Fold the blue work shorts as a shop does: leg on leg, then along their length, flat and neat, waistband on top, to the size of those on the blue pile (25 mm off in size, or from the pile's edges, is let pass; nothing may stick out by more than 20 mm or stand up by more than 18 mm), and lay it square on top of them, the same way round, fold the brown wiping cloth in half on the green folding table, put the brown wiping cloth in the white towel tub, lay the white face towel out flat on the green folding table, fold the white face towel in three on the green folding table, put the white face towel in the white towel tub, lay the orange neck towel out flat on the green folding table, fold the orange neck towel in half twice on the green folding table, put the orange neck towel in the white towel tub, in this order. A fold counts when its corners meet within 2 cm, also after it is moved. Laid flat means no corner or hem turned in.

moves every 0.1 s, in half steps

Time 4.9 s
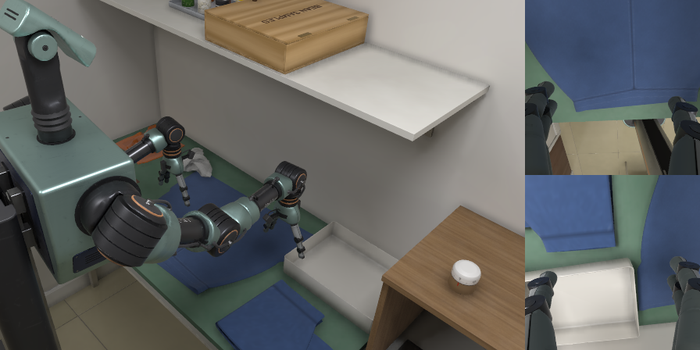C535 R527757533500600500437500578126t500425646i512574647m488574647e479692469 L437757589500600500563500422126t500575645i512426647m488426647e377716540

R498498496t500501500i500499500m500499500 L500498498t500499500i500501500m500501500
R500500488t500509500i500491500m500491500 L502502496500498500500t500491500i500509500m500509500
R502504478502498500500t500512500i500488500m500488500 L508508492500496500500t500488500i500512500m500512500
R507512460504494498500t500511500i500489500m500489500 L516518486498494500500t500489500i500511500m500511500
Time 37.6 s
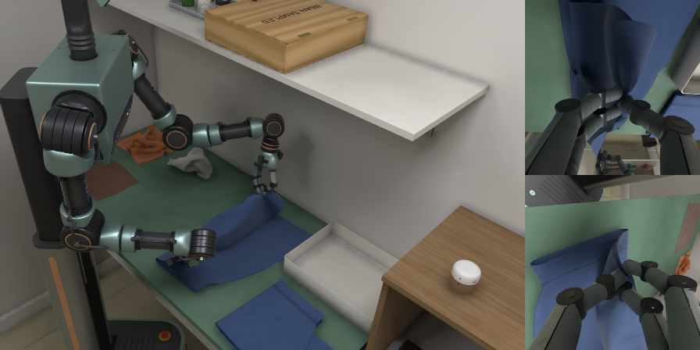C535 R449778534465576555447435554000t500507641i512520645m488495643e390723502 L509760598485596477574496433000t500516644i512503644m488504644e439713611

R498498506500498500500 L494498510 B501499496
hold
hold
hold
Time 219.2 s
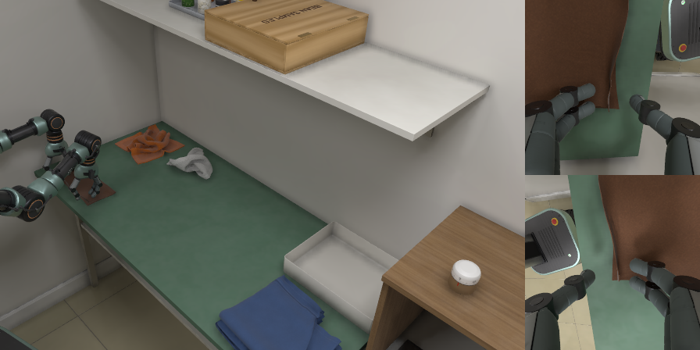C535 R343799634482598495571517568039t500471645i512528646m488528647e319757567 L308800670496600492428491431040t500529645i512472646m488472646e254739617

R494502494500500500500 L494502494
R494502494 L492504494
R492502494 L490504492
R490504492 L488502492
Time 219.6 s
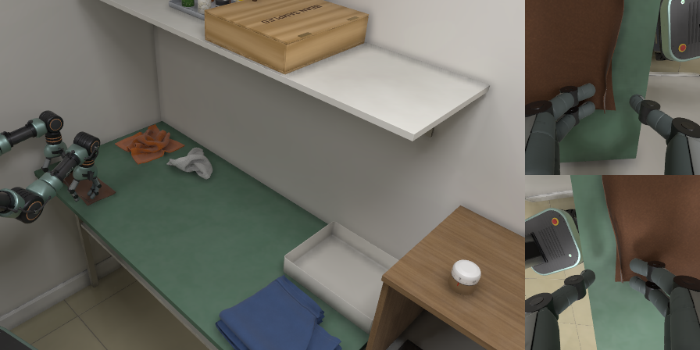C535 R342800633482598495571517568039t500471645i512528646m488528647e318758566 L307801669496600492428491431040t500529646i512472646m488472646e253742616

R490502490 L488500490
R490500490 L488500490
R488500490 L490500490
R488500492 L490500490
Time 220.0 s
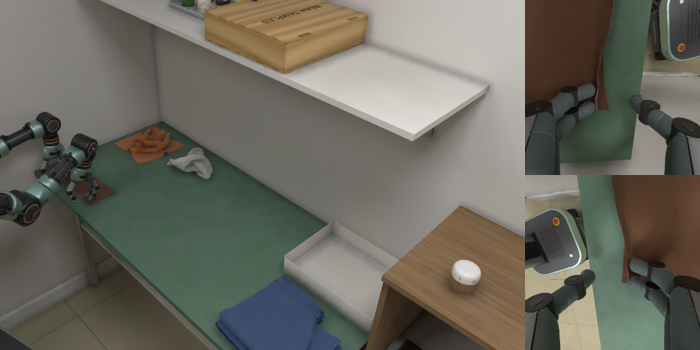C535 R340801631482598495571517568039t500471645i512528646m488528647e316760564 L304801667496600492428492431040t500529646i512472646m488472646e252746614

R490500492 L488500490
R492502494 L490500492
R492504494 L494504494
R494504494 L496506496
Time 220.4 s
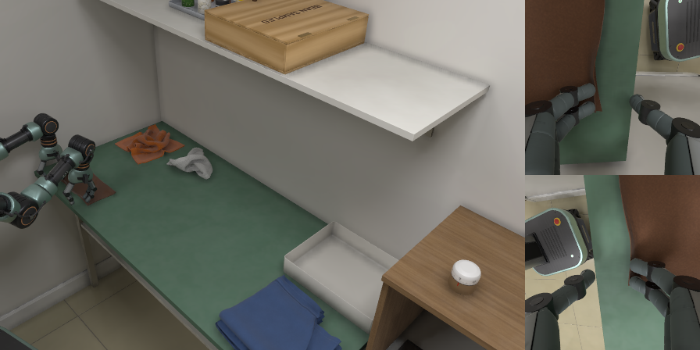C535 R338802630482598495571517568039t500471645i512528646m488528647e315761563 L303802666496600492428492431040t500529646i512472646m488472646e251748612

R496504496 L496504496
R498504498 L496502496
hold
L498500498
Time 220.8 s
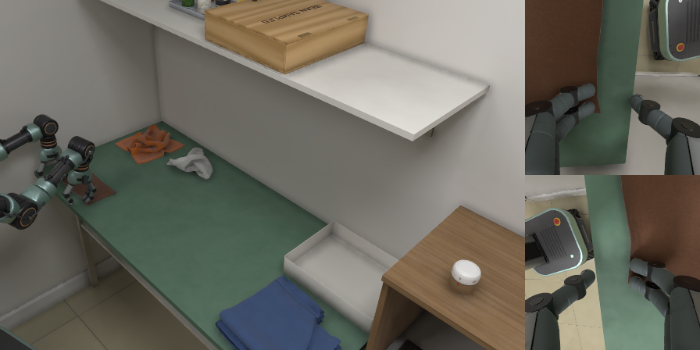C535 R338803630482598495571517568039t500471645i512528646m488528647e314762563 L302803665496600492428492431040t500529646i512472646m488472646e251749611

Lm500501500
hold
Lm500501501
hold
hold
R498500498
L498502498
R498502498 L498504498
hold
R498502498 L496504498
hold
Rm500501500
R498502498
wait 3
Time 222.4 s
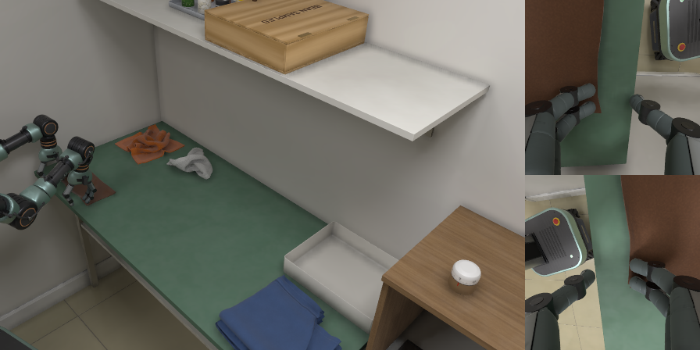C535 R338803630482598495571517568039t500471645i512528646m488528646e314762563 L303803666497600492428492431039t500529646i512472646m488473647e251749611

R500496498500500500500t500505500i500496500m500496500 L498500498t500499500m500501500
R500490498502500498500 L498494498500500500500t500491498i500506499m500507499
R502484500504500494500t500501500i500500501m500500501 L500486500502498496500t500497500i500503500m500504500
R502478502506498494500t500508498i500494499m500494499 L504478502502498494500t500492498i500506499m500506499
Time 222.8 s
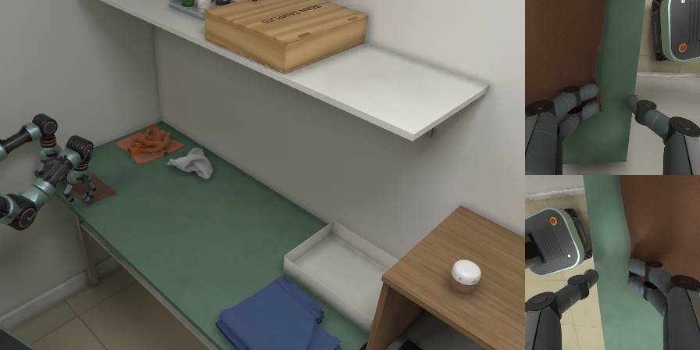C535 R338801630484599497571513569034t500475645i512525647m488525647e313762562 L303802666498600493428494431031t500524645i512476646m488477646e250750611

R506476506508498492500t500501500i500498500m500498500 L508474504504498494500t500483494i500514496m500514496
R510480510510498490500t500508498i500494498m500494498 L510476506504498494500t500497500i500502500m500503500
R512484514510498490500t500497501i500501501m500501501 L516482508504500494500t500506502i500497501m500496501
R514486516508498492500m500501501 L520484510504500494500
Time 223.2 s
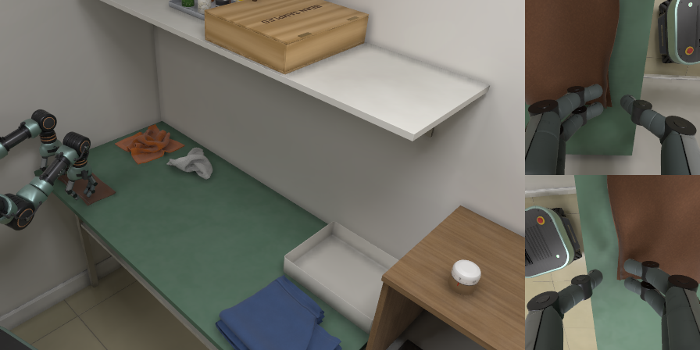C535 R341797633491600503571504570026t500479645i512522646m488522646e312762563 L306798668503600496429499430024t500520644i512479646m488480646e251749611

R516490518508500492500i500502501 L522488512504498496500i500496501m500495501
R516492518508500492500 L520490512504498496500
R514494516506498494500 L516494508504498496500
R508496510504498496500 L512496504502500496500
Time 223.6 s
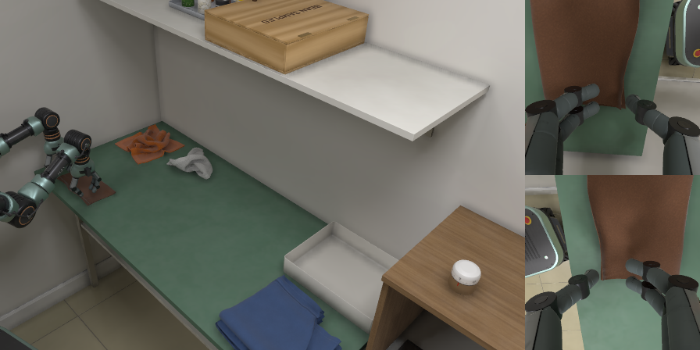C535 R344796637496600508570497571030t500476645i512523647m488523647e313761564 L310796671505600499430503429030t500524645i512477646m488477646e253745613

R504498504502500498500
hold
hold
hold
B504499500
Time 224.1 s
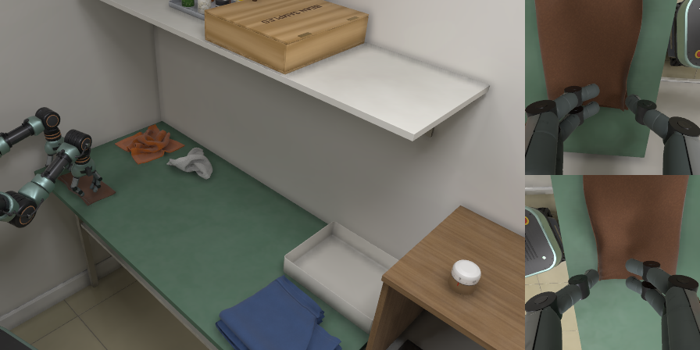C535 R345796638496600509570497571030t500476645i512523647m488523647e313761564 L311796671506600499429503429030t500524645i512477646m488477646e253744613

B515496500
B529491500
B539488500
B544487500
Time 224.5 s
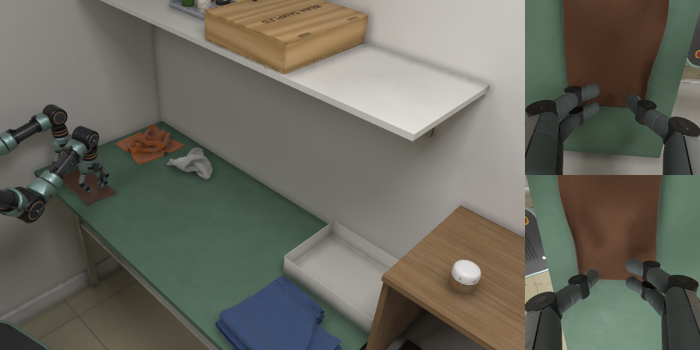C535 R350795643497600509570496571030t500476645i512523647m488523647e322761572 L316796676507600499429504429030t500524645i512477646m488477646e261744622

B539489500
B528492500
B512496500
hold
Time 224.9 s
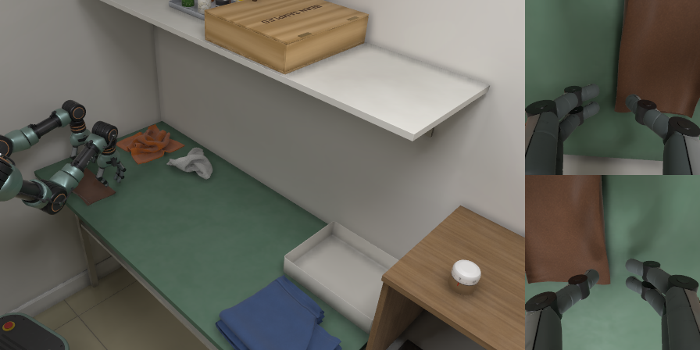C535 R364797655496600508570497571030t500476645i512523647m488523647e331761581 L330797689506600498429503429030t500524645i512477646m488477646e271745630

hold
hold
hold
hold
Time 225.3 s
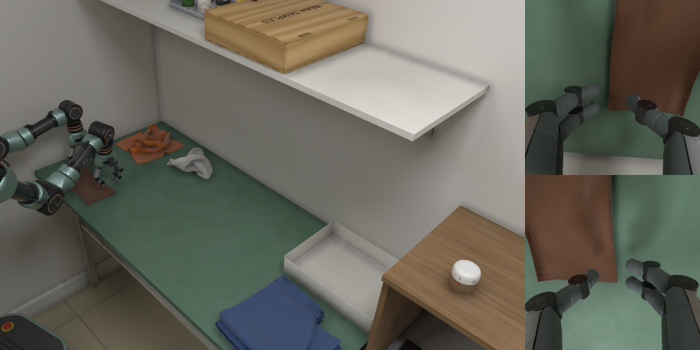C535 R362796653496600509570496571030t500476645i512523647m488523647e330761580 L328796687506600499429504429030t500524645i512477646m488477646e270744630

hold
hold
hold
hold
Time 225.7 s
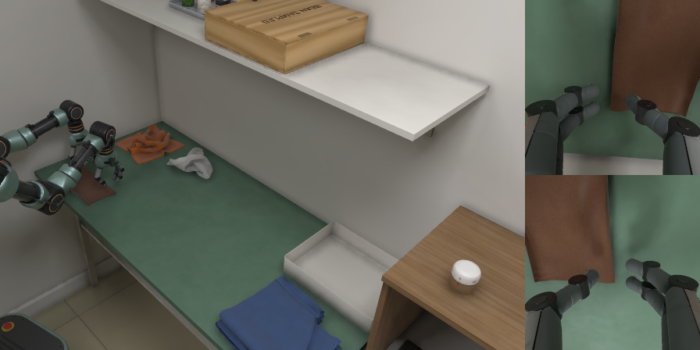C535 R362796654496600509570497571030t500476645i512523647m488523647e330761580 L328796687506600499429503429030t500524645i512477646m488477646e270745630

R500502498 L498502498
R498506500 L498506498
R498512498 L498510498
R496514496500500498500 L496514496
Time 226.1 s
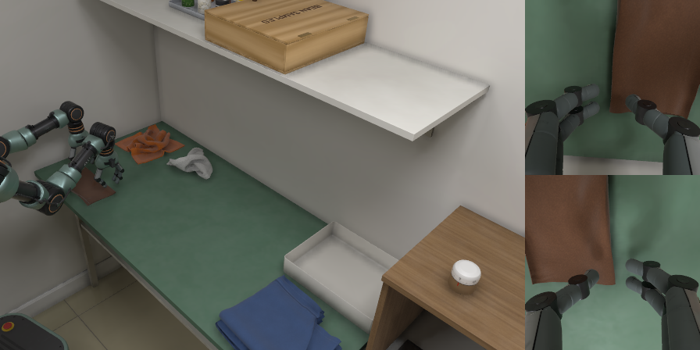C535 R362798654496600509570497571030t500476645i512523647m488523647e330761580 L328798687506600498429503429030t500524645i512477646m488477646e270745630

R496518496 L496518496
R496520498500500498500 L496520496
R498520498 L496518496
R498516498 L498516496502498498500
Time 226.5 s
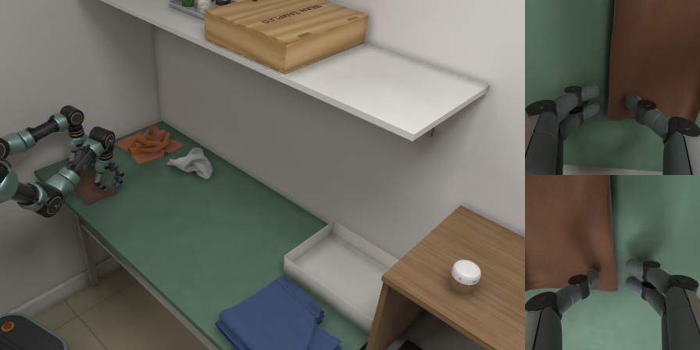C535 R362802654497600508570496571030t500476645i512523647m488523647e329762579 L328802687506600498429503429030t500524645i512477646m488477646e269746629

R498512498 L498512498
R498508498500500498500 L498506498
L498502498
hold
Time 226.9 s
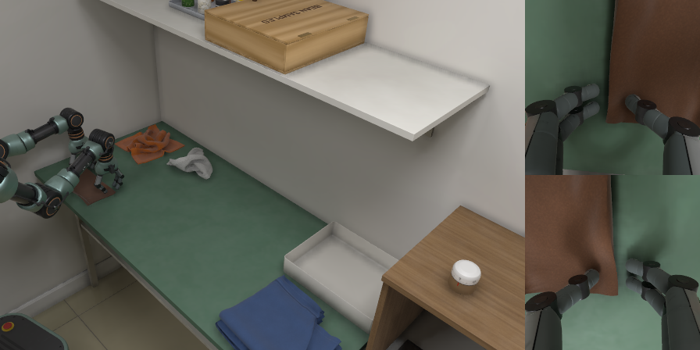C535 R362804653498600508570495571030t500476645i512523647m488523647e329763578 L328804686507600499430504429030t500524645i512477646m488477646e269747629

R498502498 Lt500501501
hold
Rt500503501i500495500m500495500 L498502498t500498501i500503500m500504500
R498500496t500504501 L496502496t500496500i500504500m500505500
R496500496t500504500i500495500m500494500 Lt500495500
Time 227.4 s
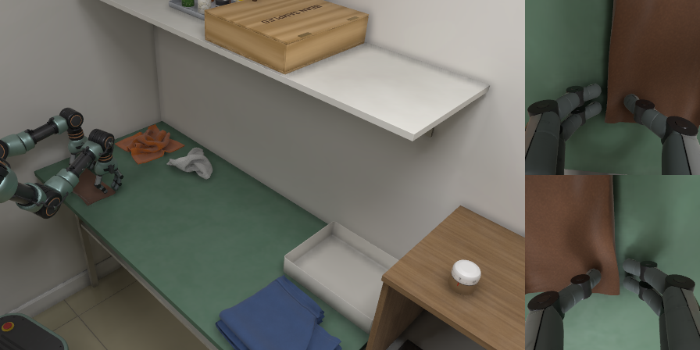C535 R361804653498600508570496571024t500479646i512519647m488519647e328763578 L328804686507600499430504429025t500522645i512480646m488480647e269747629

R496502496t500506500i500495500m500494500 L496502496t500495500i500504500m500505500
R496502496t500506500i500495500m500494500 L496502494t500495500i500504500m500505500
R496502496i500495500m500494500 L494502494t500495500i500504500m500505500
R496502496t500506500i500494500m500494500 L496502496t500495500i500504500m500505500
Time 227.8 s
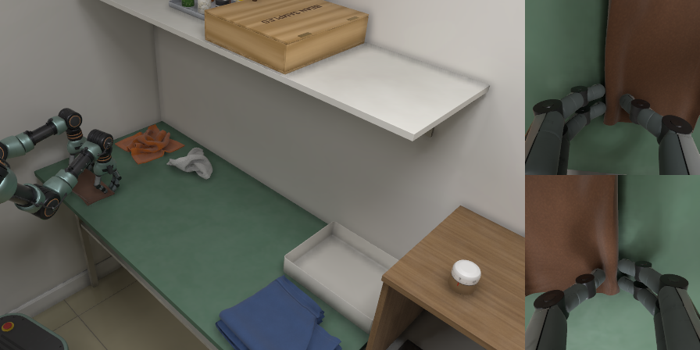C535 R360804652498600508570496571013t500484646i512514647m488513647e328763578 L327804685507600499430504429015t500516645i512484646m488486647e269749627

R498502496t500506500i500495500m500494500 L496502496t500495500i500504500m500505500
R498502496t500506500i500494500m500494500 Lt500495500i500504500m500505500
R496502496t500507499i500494499m500493499 L498502498t500495500i500504500m500505500
R494502494t500502499i500494499m500495499 Lt500499500i500504501m500506500
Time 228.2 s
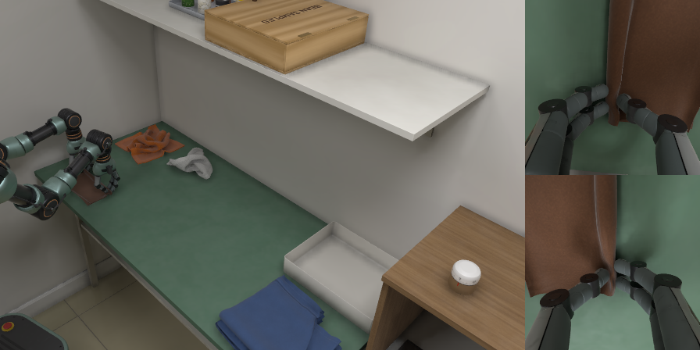C535 R360804652498600508570495571003t500489646i512509647m488509648e327764577 L326804685507600499430504429008t500513646i512488646m488489647e268749627

R494504494i500493499m500497499 Li500504500m500507499
R496502494 Lt500501500i500505500m500507500
Ri500494499 Li500506500m500506500
Ri500493499 Li500506500m500506500
Rt500505498i500494497m500494498 Li500507499m500506499
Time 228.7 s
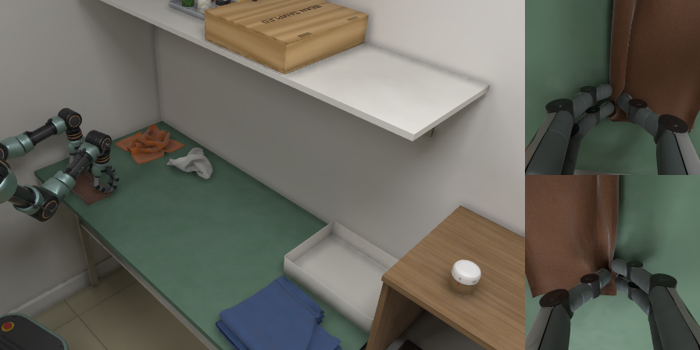C535 R359804651498600508570495571001t500489645i512507648m488508647e326764577 L327804685507600500430505429005t500515646i512491648m488495648e268749627

Rt500511495i500489494m500489495 Li500508499m500504499
Rt500516493i500486493m500486494 Lt500492497i500507497m500508496
Ri500486493 Lt500486494i500511494m500512494
Rm500489495 Lt500482492i500513493m500515492
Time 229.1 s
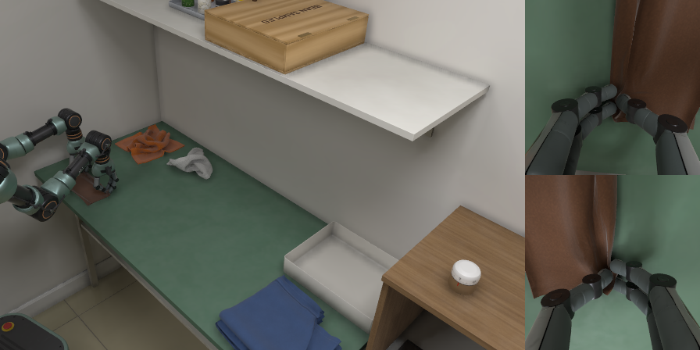C535 R359804651498600508570495571000t500492644i512505647m488505646e326765577 L327804685507600500430505429000t500512645i512497647m488498647e268749627

hold
hold
hold
R500498500
R502498500t500509495i500491495m500493496 Lt500490495i500507496m500509495
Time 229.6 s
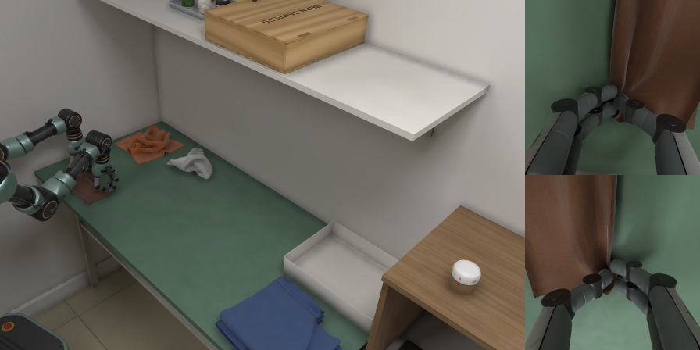C535 R359804651498600508570495571000t500492644i512505647m488505646e326764577 L327804685507600500430505429000t500510644i512497646m488499647e268749627

R502500500t500498499i500503498m500504499 Lt500501499i500494499m500495499
R502500502t500487501i500515500m500515501 L498502498t500511501i500482501m500482500
R502498502t500484502i500517500m500518501 Lt500514502i500480501m500479500
R502498502t500483502i500516501m500515501 L500498500t500516502i500484501m500479500
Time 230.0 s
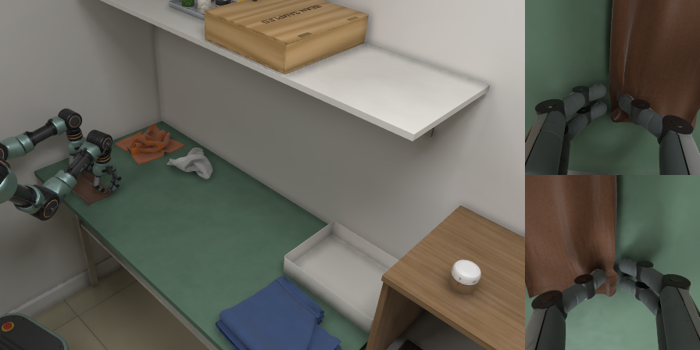C535 R360804652498600508570495571020t500481645i512518647m488518647e327764577 L327804685507600500430505429019t500518644i512482647m488483646e268749627

R502500502t500487501i500508500 Lt500514502i500492500m500490500
R502500500t500490501i500503500m500503500 Lt500511501
R500500500t500492501 Lt500509501
R500500500 L498502498m500501500
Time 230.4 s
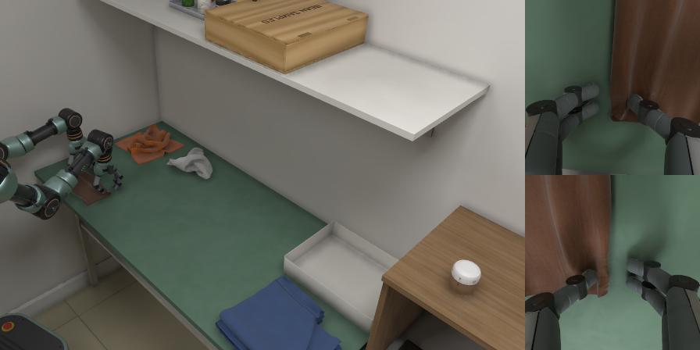C535 R361804652498600508570495571033t500473645i512524647m488523647e327763578 L327804685507600499430505429033t500527645i512477647m488476646e268749627

R502500502
Rt500497501 Lt500504501
Rt500498501 Lt500503501
Rt500500501 Lt500502502
Rt500501501
Rt500501501 Lt500501502
